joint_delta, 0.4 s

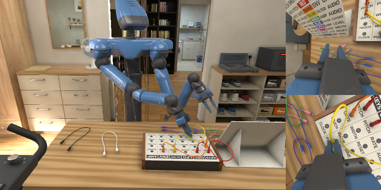R joints -46 61 38 15 -73 -30, 563 364 883, 13 49 -86, 97 -26 0, 10. L joints 33 26 130 -7 -112 -55, 490 512 1003, 51 47 -72, -11 -79 -60, 28. Torso joints 537. Base. Camera 1498 93 1469, -94 0 -35, 0 100 1

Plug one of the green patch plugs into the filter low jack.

R500519410503557484490 L500500497499499499500 T499 B500500500
